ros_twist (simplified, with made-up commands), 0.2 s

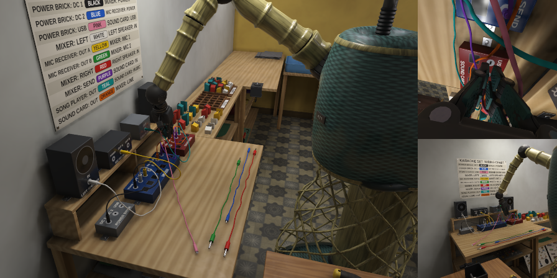R 719 -388 121, -18 -32 -93, 88 -47 -1, 7. Base. Camera 741 909 762, -14 -87 -46, -99 15 2

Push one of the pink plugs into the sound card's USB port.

twist: {linear: {x: 0.001, y: 0.002, z: 0.000}, angular: {x: 0.00, y: 0.00, z: 0.00}}
gripper: {position: 0.000}
cmd_vel: {linear: {x: 0.000, y: 0.000}, angular: {z: 0.00}}
